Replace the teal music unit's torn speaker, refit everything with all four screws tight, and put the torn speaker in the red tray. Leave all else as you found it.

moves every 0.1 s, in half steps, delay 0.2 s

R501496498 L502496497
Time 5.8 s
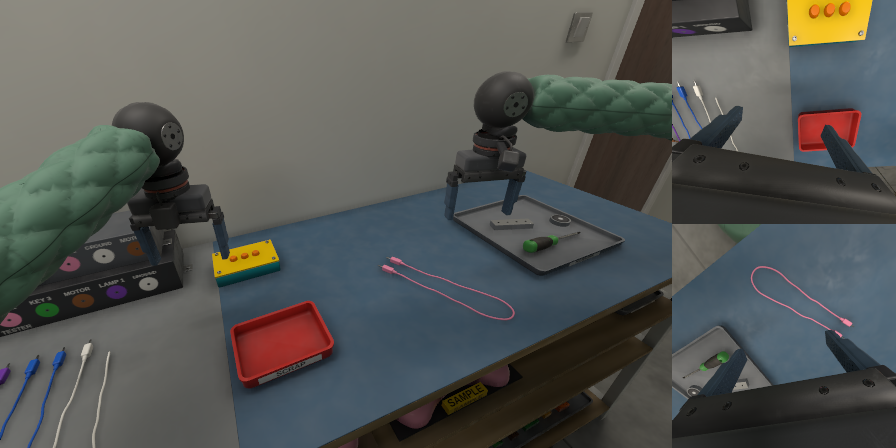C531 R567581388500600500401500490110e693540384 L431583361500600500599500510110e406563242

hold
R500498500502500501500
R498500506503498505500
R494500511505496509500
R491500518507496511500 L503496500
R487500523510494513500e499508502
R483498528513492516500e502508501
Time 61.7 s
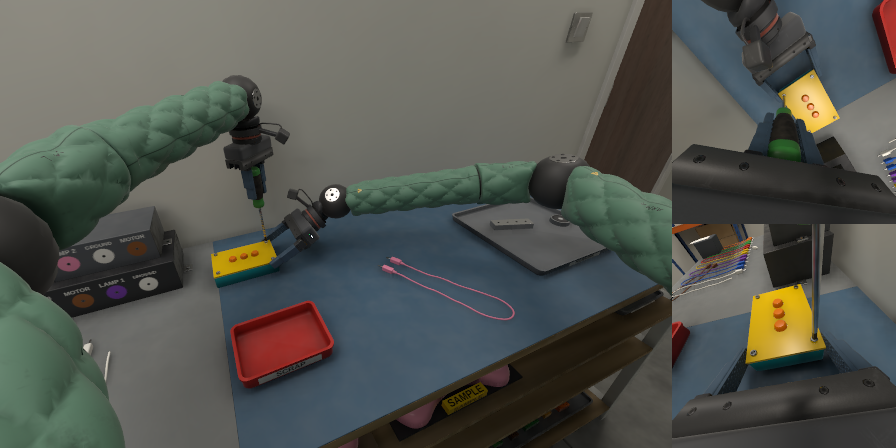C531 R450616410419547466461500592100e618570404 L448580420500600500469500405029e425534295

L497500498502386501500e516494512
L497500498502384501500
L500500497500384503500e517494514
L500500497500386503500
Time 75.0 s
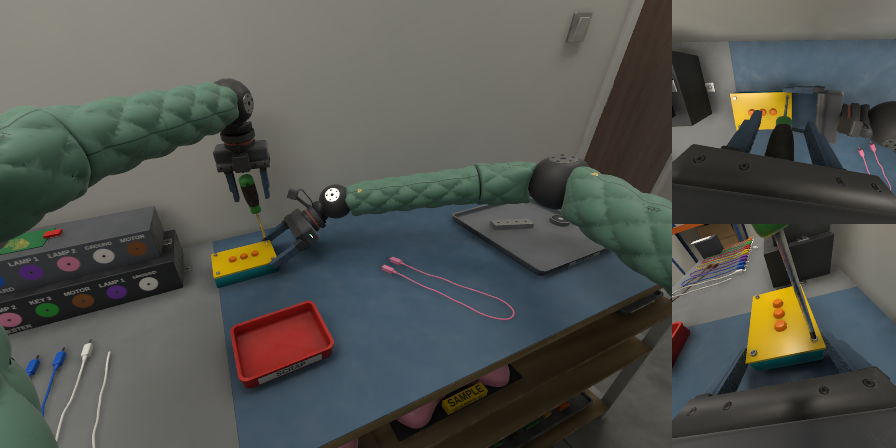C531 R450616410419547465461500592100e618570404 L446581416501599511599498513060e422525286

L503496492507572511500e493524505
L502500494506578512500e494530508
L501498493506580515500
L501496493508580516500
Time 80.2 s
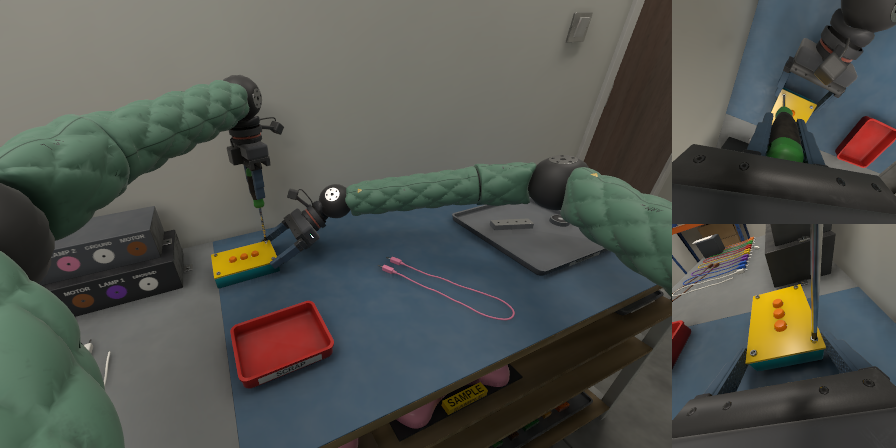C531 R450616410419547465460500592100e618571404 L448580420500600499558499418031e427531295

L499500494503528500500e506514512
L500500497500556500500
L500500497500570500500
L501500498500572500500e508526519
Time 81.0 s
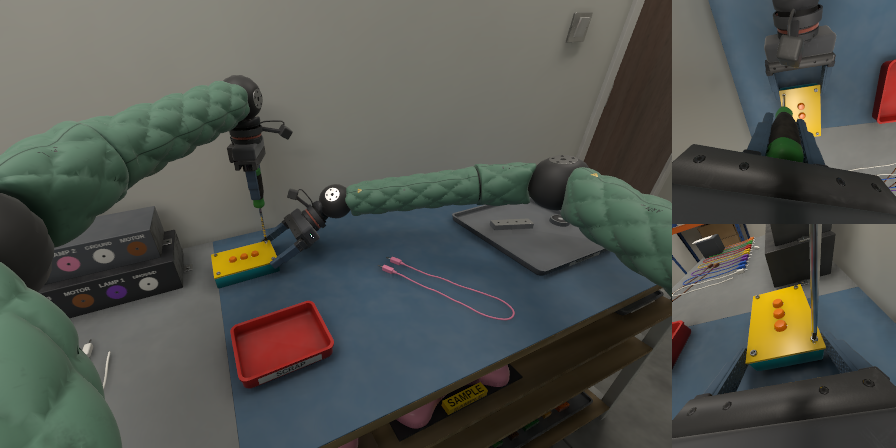C531 R450616410419547465460500592100e618571404 L448580420500600500496500400031e426533294

L500500497498574499500
L500500497498574499500
L500500497500576500500e508524519
L499500494501574498500
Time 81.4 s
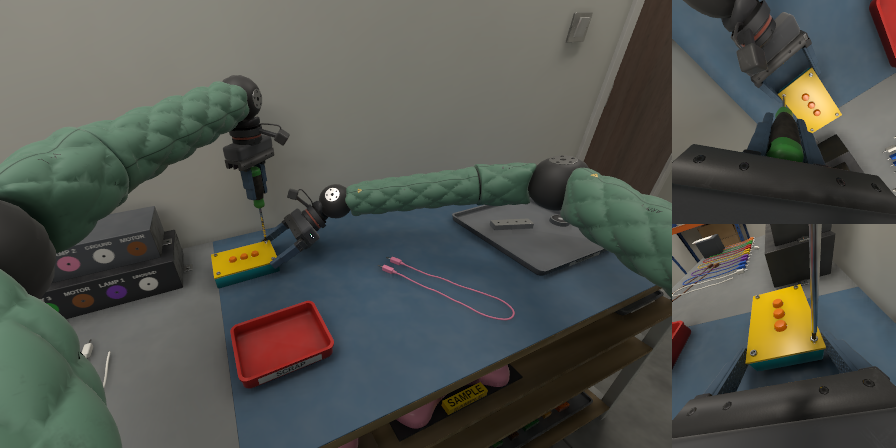C531 R450616410419547465460500592100e618571404 L448580420500600500453500412031e425535295

L499500494500574500500
L500500497498568499500e512520517
L500500497498544499500
hold
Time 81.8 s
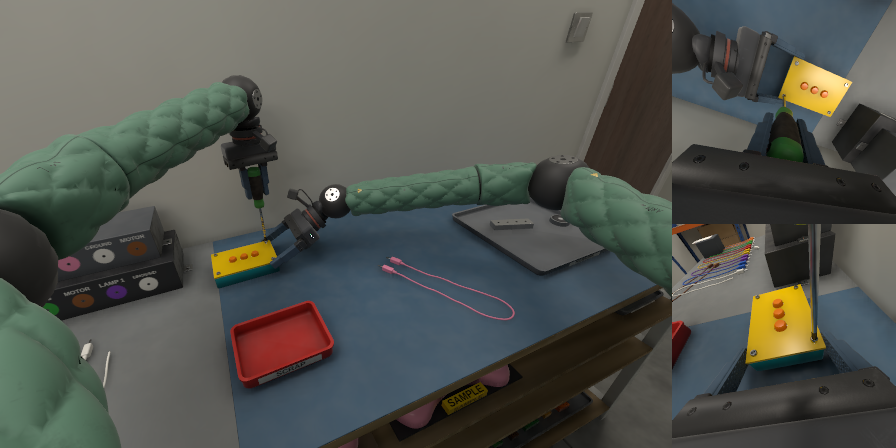C531 R450616410419547465460500592100e618571404 L448580420500600500412500453031e424537295

hold
hold
L500498497500458500500
L500498497500412500500e513504513
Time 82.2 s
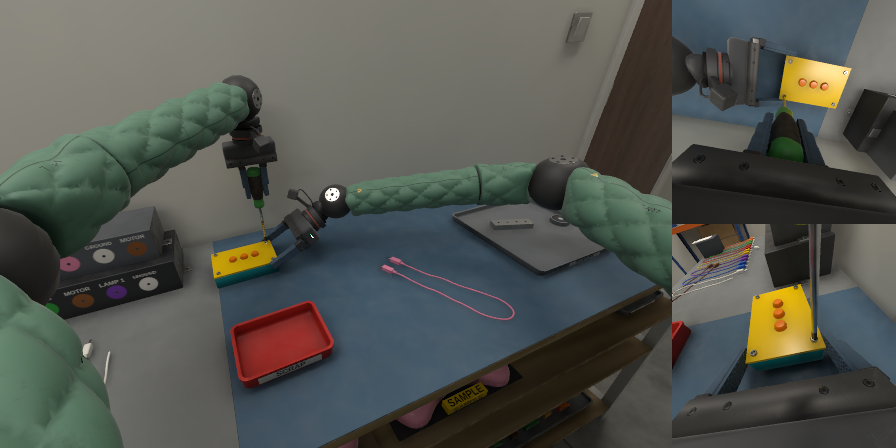C531 R450616410419547465460500592100e618571404 L448580420500600500406500465031e424537295

L498498496500390500500
L498498496500390500500e513498513
L498498496500388500500
L498498496500390500500e514496514
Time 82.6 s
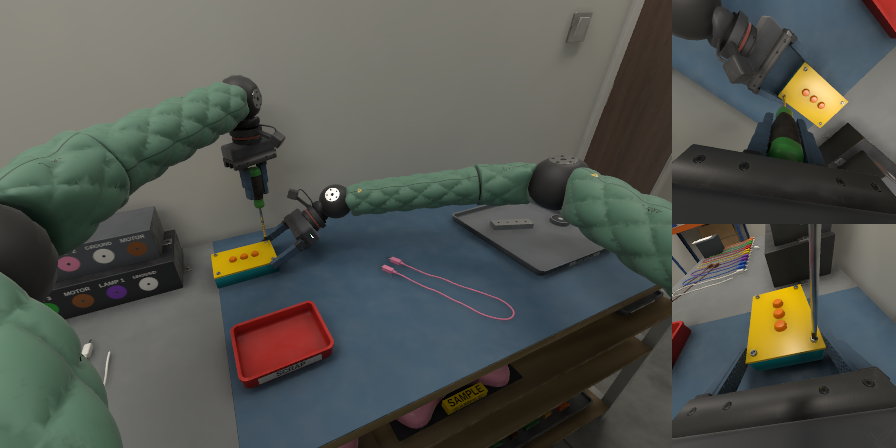C531 R450616410419547465460500592100e618571404 L448580420500600500442500419031e425536295

L498498496500392500500
L498498496499394502500e517496514
L498498496499420502500
L498498496498448499500
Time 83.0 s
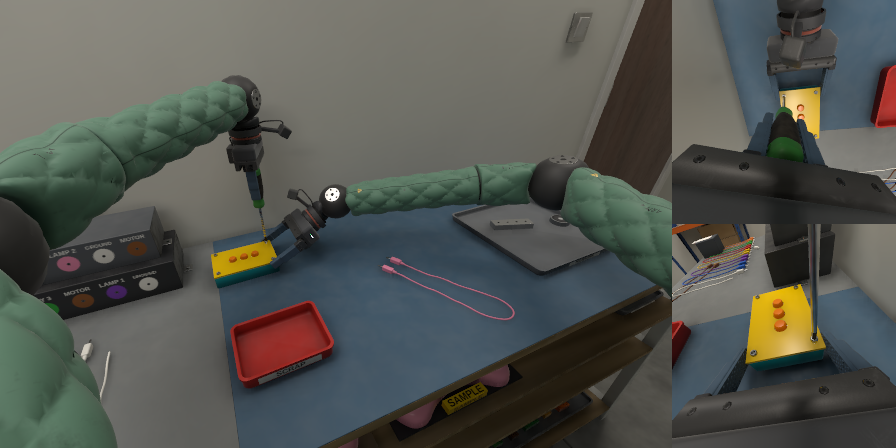C531 R450616410419547465460500592100e618571404 L448580420500600501517501401031e425533294

L498498496500462500500
L500498497500466500500e515504517
L500498497499466502500
L500498497499466502500
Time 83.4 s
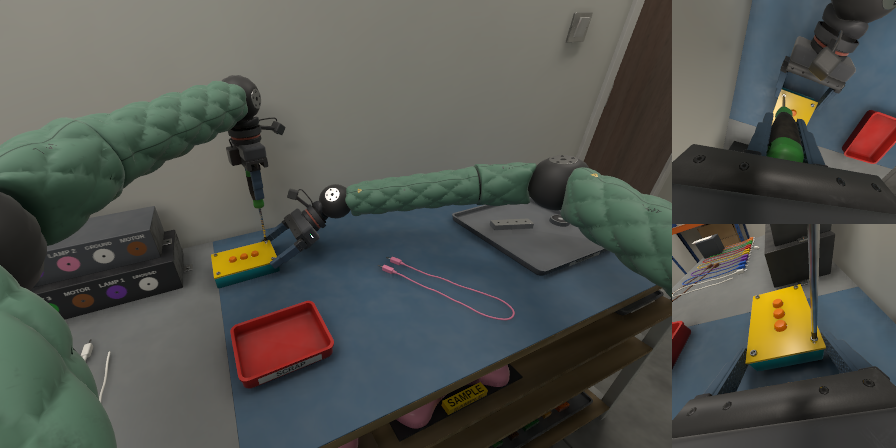C531 R450616410419547465460500592100e618571404 L448580420500600501553501415031e425531294

L498498496500466500500
L498498496500466500500
L498498496500466500500e513504516
L500498497499466502500
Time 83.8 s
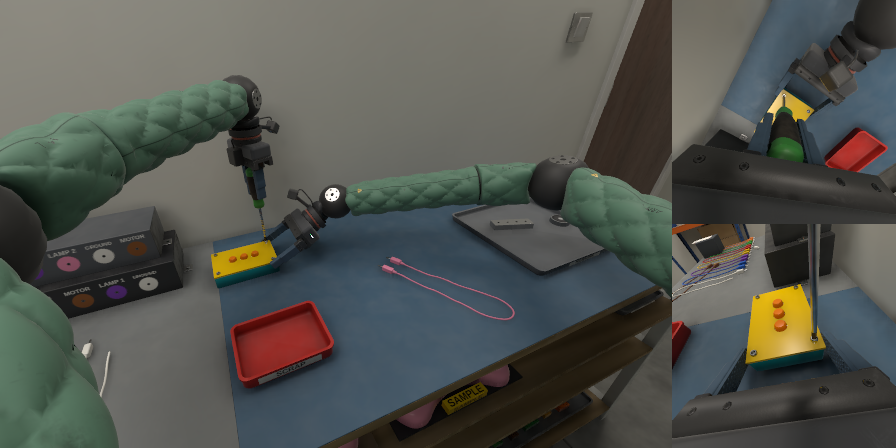C531 R450616410419547465460500592100e618571404 L448580420500600501572500431031e426530294

L501498496500468500500
L501498496500468500500
L498498496500468500500
L498498496500466500500
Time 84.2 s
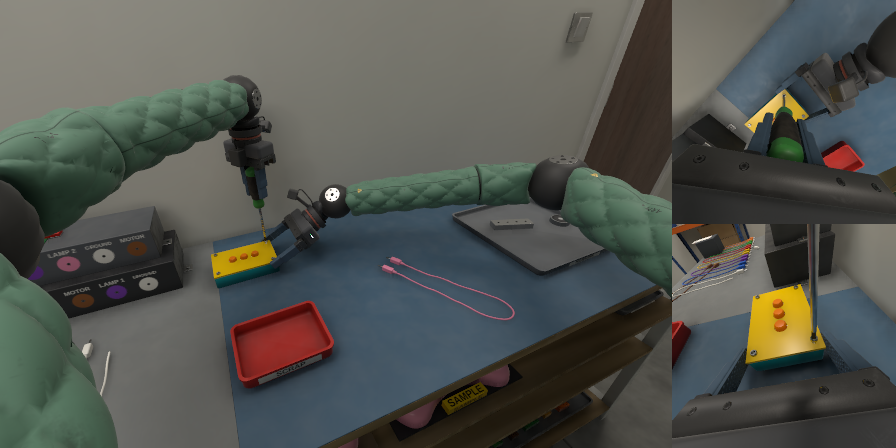C531 R450616410419547465460500592100e618571404 L448580420500600501585500448031e426528293

L500498497500466500500e515504517
L500498497499466502500
L500498497499466502500
L498498496500466500500
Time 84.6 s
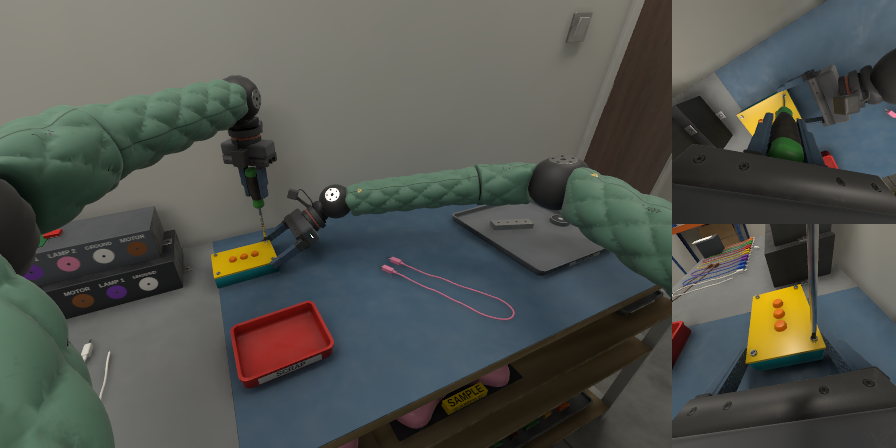C531 R450616410419547465460500592100e618571404 L448580419500600501596500472031e427527293

L498498496500466500500
L498498496499466502500
L501498496499468502500e516504518
L499498494499468502500
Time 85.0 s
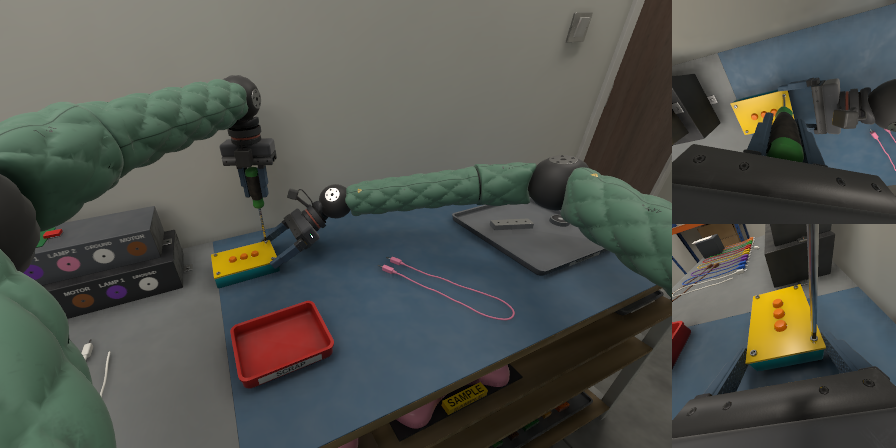C531 R450616410419547465460500592100e618571404 L448580419500600501600500497031e427526293

L498498496499468502500
L498498496500468500500
L498498496499480502500
L500498497499492502500
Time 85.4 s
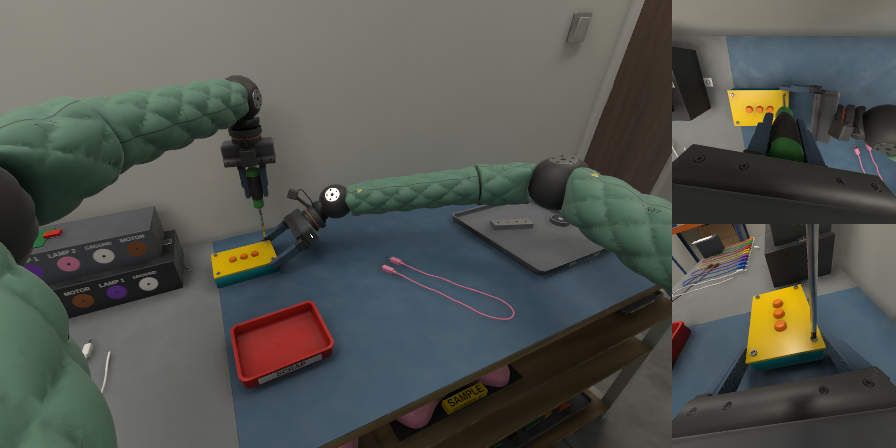C531 R450616410419547465460500592100e618571404 L448580419500600501598500521031e428525293

hold
hold
L498496496500510500500
L498492496500520500500e510512516
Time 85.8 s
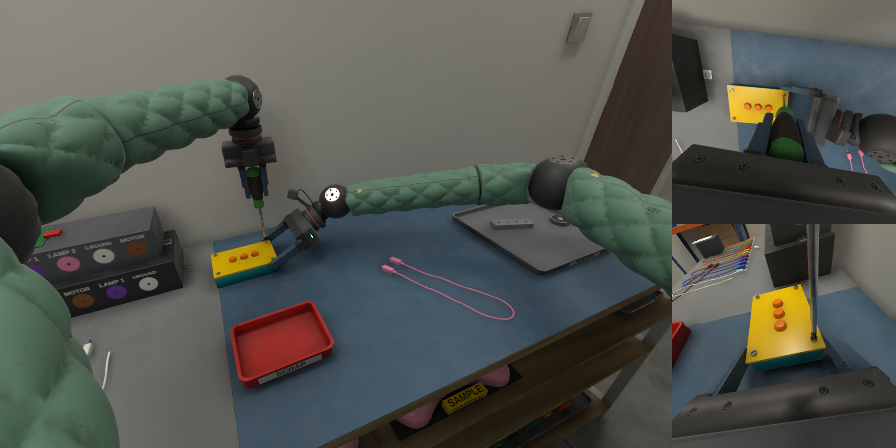C531 R450616410419547465460500592100e618571404 L448580420500600500596500527031e428524293

L498488496500532500500e510512516
L501486496499544502500e512514520
L503484490499562502500e506518515
L509482479500578500500e495518503
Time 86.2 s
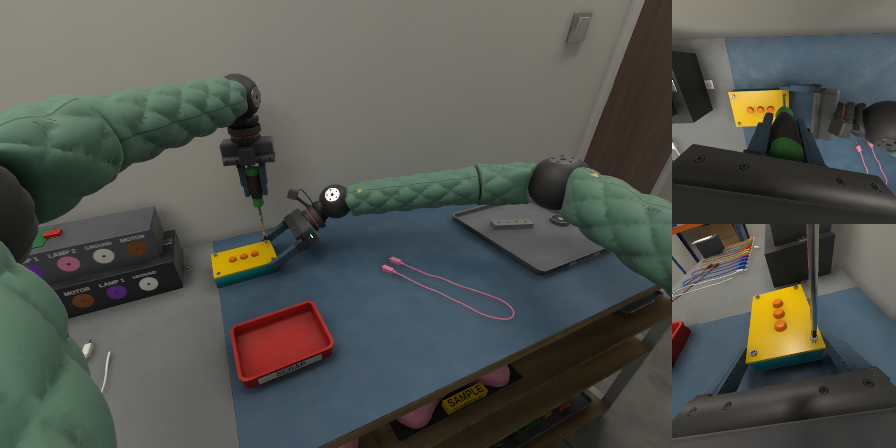C531 R450616410419547465460500592100e618571404 L448579419500600501599500510031e428524293

L520484449500588500500e473516479
L531492425500590500500e460514463
L532500421500590500500e459518462
L528506433498590499500e466526473
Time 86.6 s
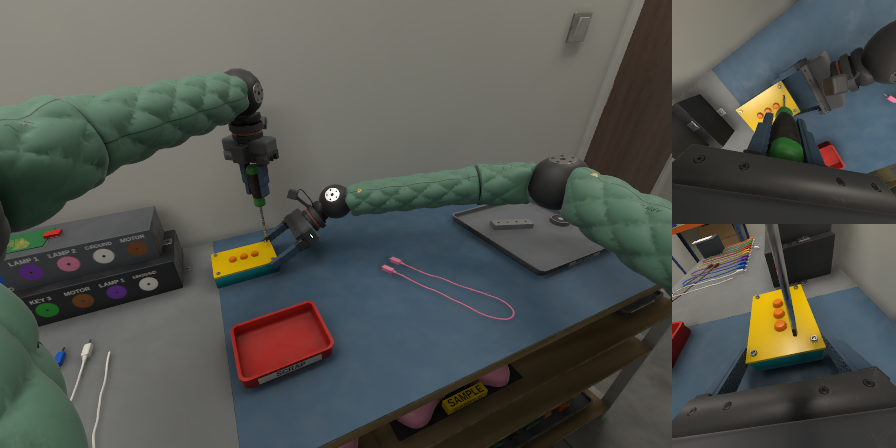C531 R450616410419547465460500592100e618570404 L451577413499600500590501455031e425524289

L517510460498590499500e479534494
L507512485498586499500e493536509
L501508498500556500500
L501500498
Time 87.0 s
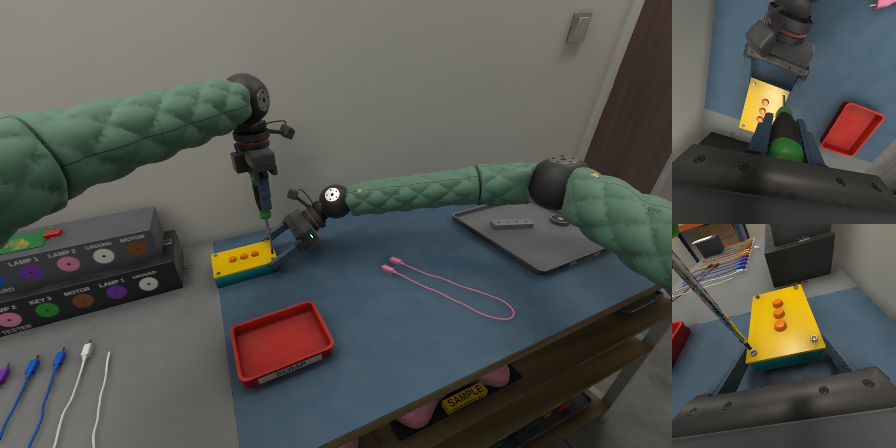C531 R450616410419547465460500592100e618571404 L456579402500600500545500411031e417527281

hold
hold
hold
hold
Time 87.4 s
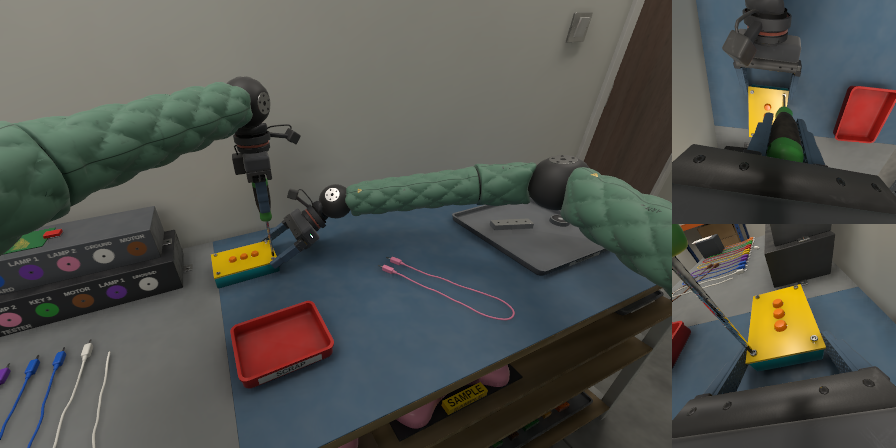C531 R450616410419547465460500592100e618571404 L456580402500600500529500404031e416529281

hold
L500502497
L500506497
L498506496
L500504497500504500500
L500502497501516498500
L501502498501530498500
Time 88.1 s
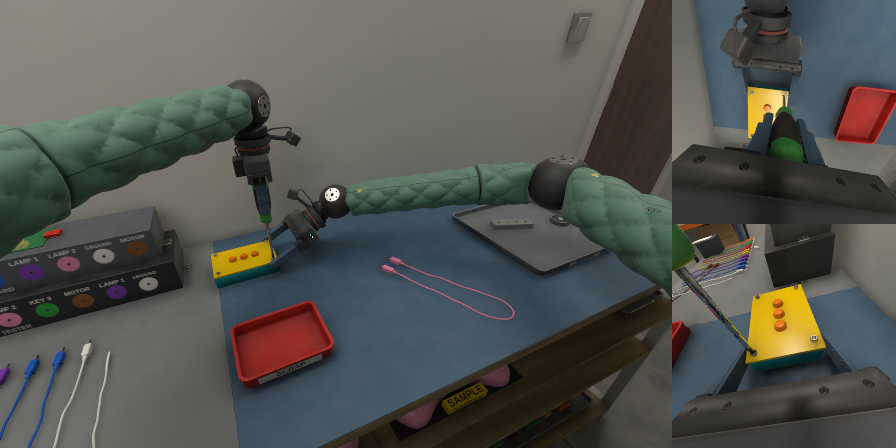C531 R450616410419547465460500592100e618571404 L456581402500600500529500404031e416529281

L500502497500536500500e503520515
L500502497500538500500
L500502497500540500500
L500502497500540500500e504518514
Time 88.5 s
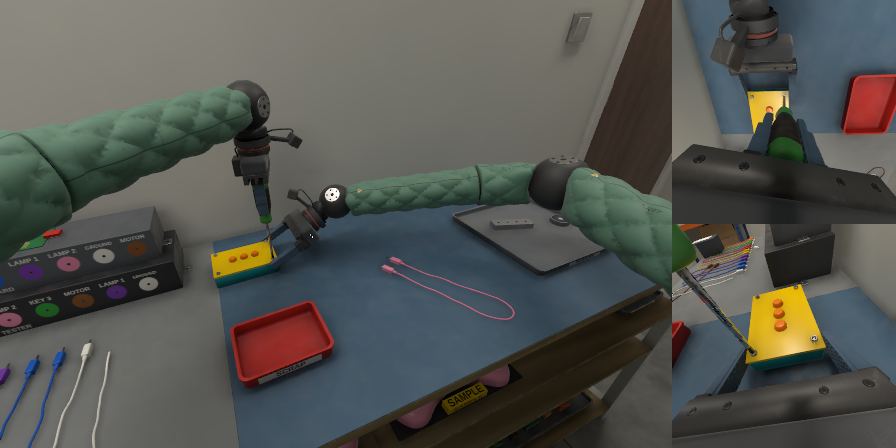C531 R450616410419547465460500592100e618571404 L456581402500600500512500401031e415531281

L500502497500540500500
L500502497500538500500
L500502497498538499500
L500502497498540499500
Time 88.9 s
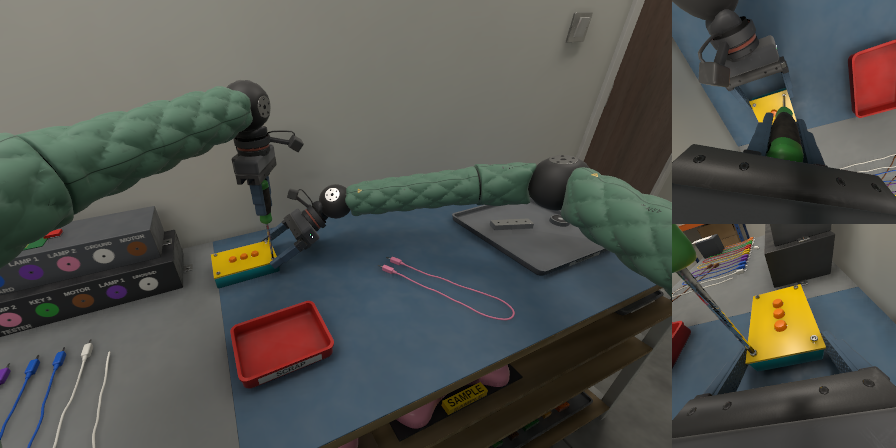C531 R450616410419547465460500592100e618571404 L456581402500600500484500401031e415532282

L501502496500540500500e504516514
L501502496500540500500
L500502497498540499500
L500502497498540499500
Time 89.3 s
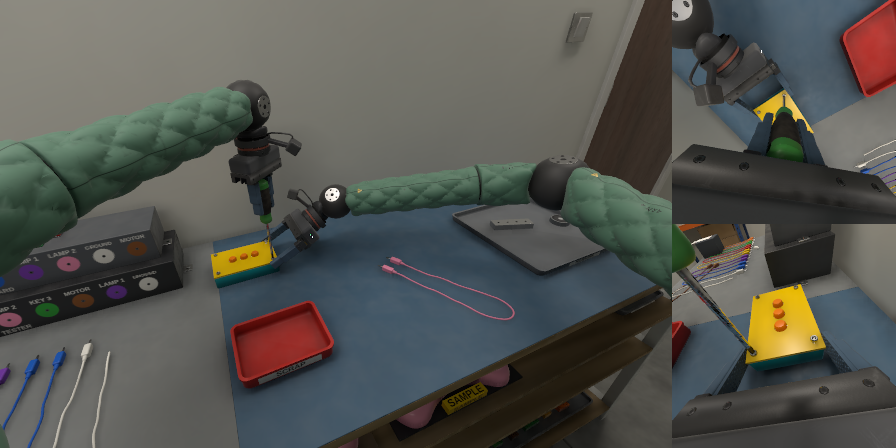C531 R450616410419547465460500592100e618571404 L456581402500600500458500409031e414534282

L501502496500538497500e504516514
L501502496501538498500
L500502497500540500500
L500500497500540500500
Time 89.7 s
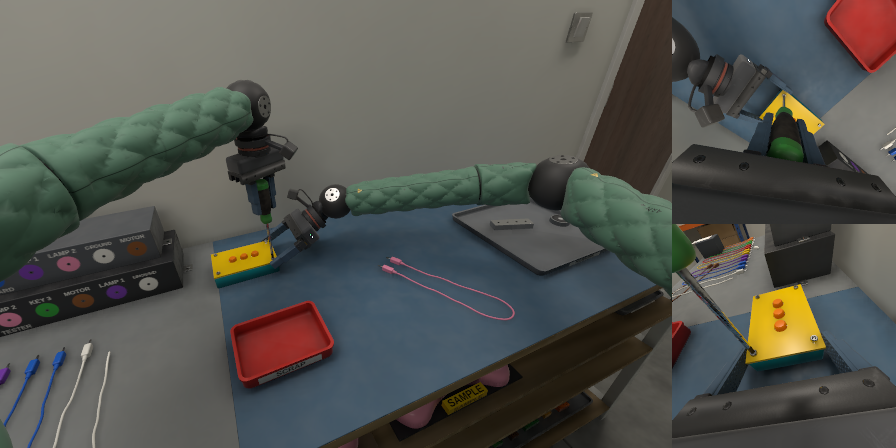C531 R450616410419547465460500592100e618571404 L456581402500600500434500425031e414535282

L500500497500540500500
L500500497500538500500e504516511
L500500497500540500500
L500500497500538500500
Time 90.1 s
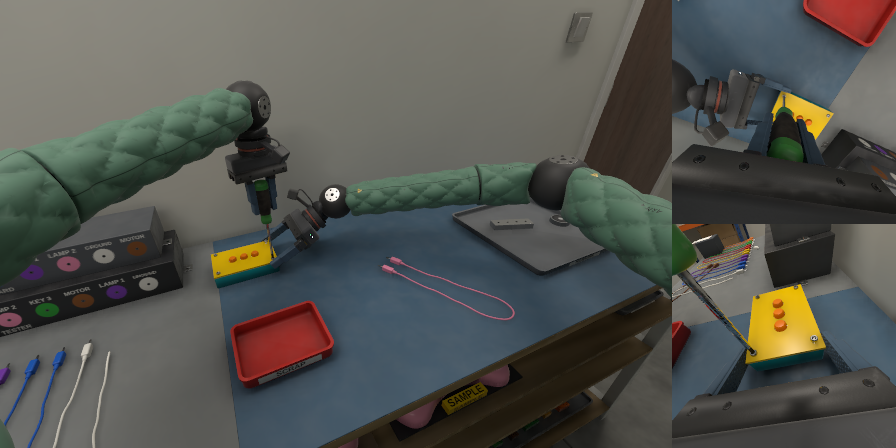C531 R450616410419547465460500592100e618571404 L456581402500600500416500446030e414537282

L500500497500530500500
L500500497501520498500
L500496497500500500500
hold
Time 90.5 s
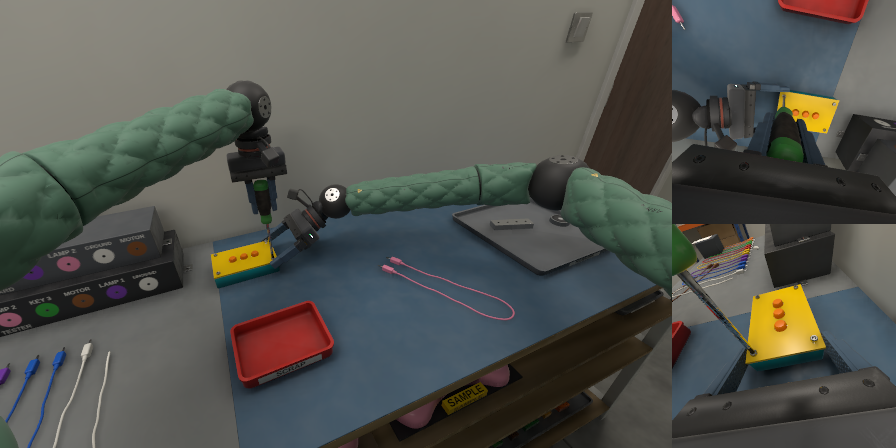C531 R450616410419547465460500592100e618571404 L456581402500600500405500468030e414538283

hold
hold
hold
L500496497500500500510
L500498497
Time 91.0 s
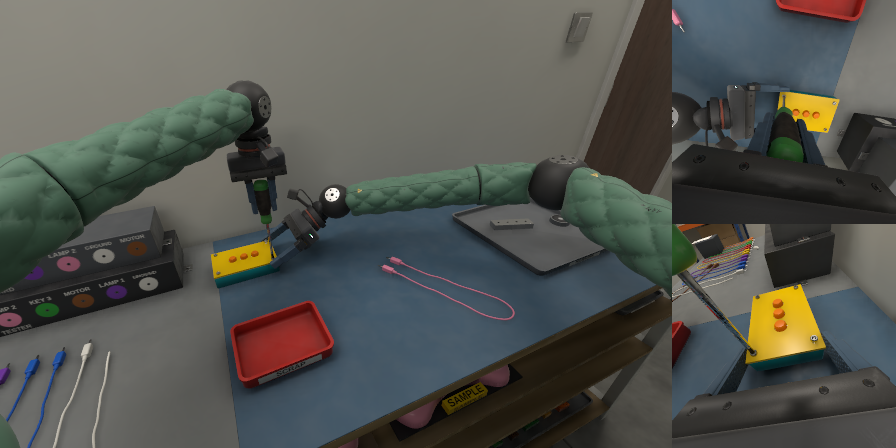C531 R450616410419547465460500592100e618571404 L456581402500600500405500468030e414538283

hold
hold
hold
L500496497500500500491
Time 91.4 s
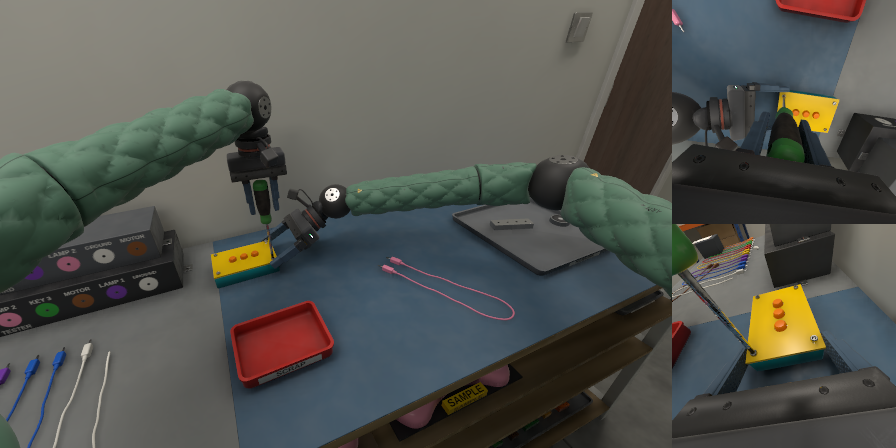C531 R450616410419547465460500592100e618571404 L456581402500600500405500468040e414538283

hold
hold
hold
hold
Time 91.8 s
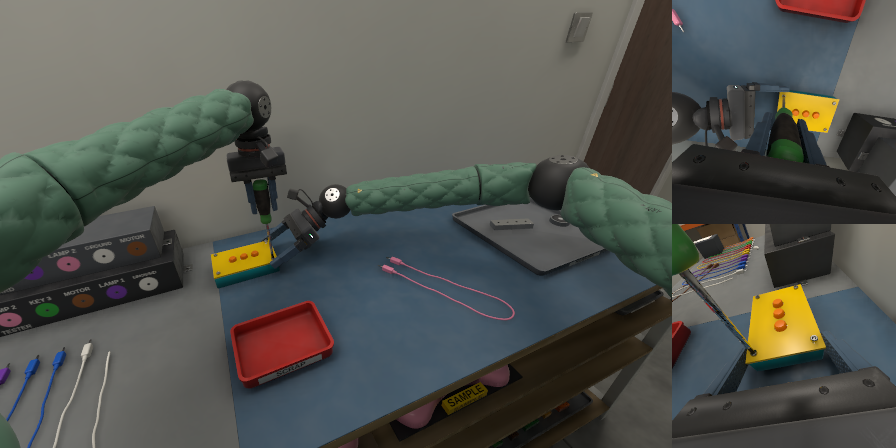C531 R450616410419547465460500592100e618571404 L456581402500600499405499468031e414538283

hold
L500498497500508500500
L500498497500522500500
L500498497500530500500
L500498497501534498500e504512511
L500498497500526500500
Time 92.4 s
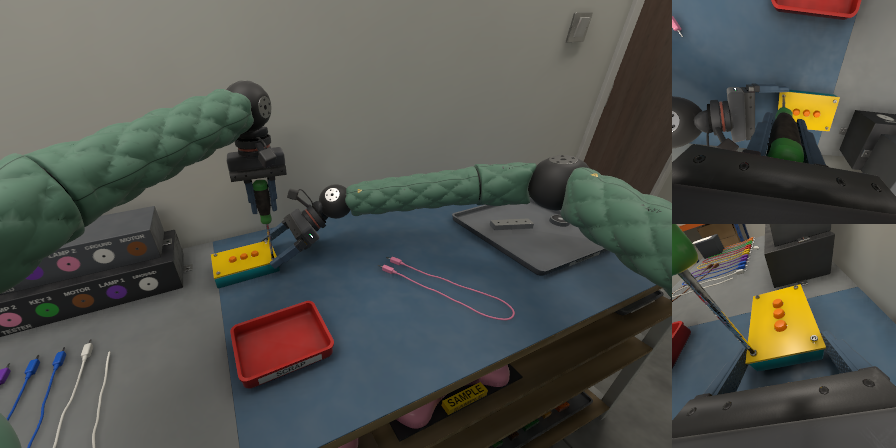C531 R450616410419547465460500592100e618571404 L456581402500600499403499475031e414539283

hold
hold
L500496497501500498479
hold
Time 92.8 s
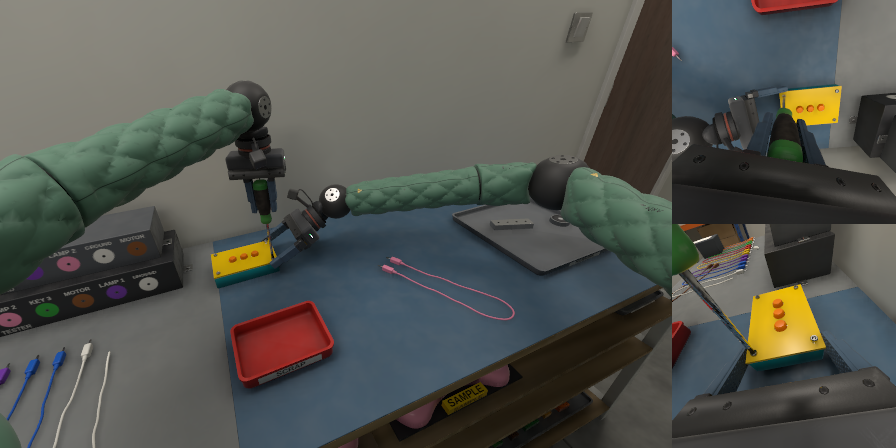C531 R450616410419547465460500592100e618571404 L456581402500600499400499492031e414539283

hold
hold
hold
hold
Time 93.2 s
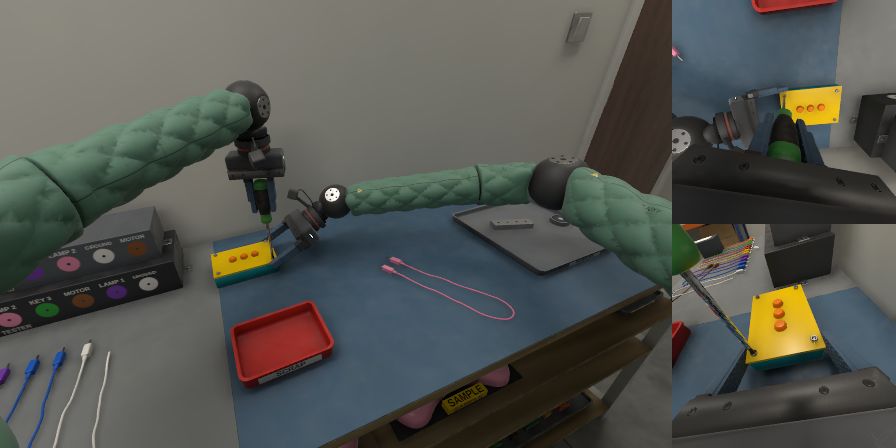C531 R450616410419547465460500592100e618571404 L456581402500600500400500492029e413539283

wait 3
L500496497
L500498497
L500500497500492500500
L500502497500456500500
L500502497500418500500e508500509
L500502497500396500500
L500502497500390500500e510494510
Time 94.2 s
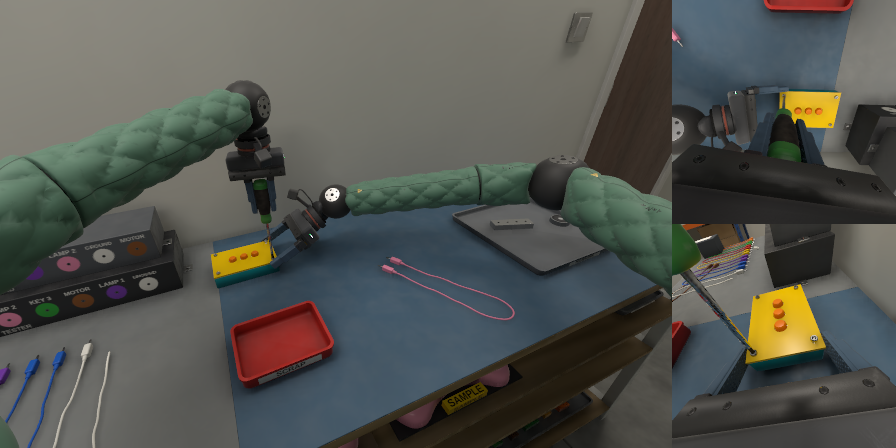C531 R450616410419547465460500592100e618571404 L456581402500600500402500480029e413539283

L500502497500390500500
L500502497500390500500e511490512
L500502497499390502500
L500502497499390502500e513490510
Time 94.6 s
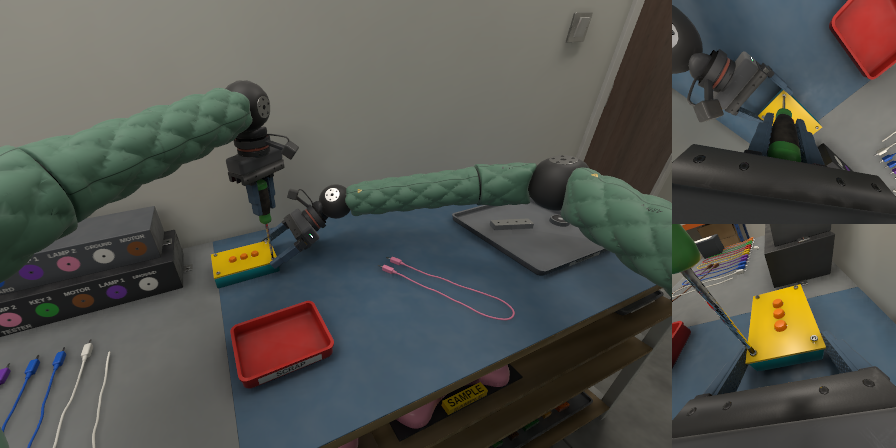C531 R450616410419547465460500592100e618571404 L456581402500600501451501413029e414536282

L498502496499388502500
L498502496498390499500e513488510
L498502496498392499500
L498502496497396500500e514488511
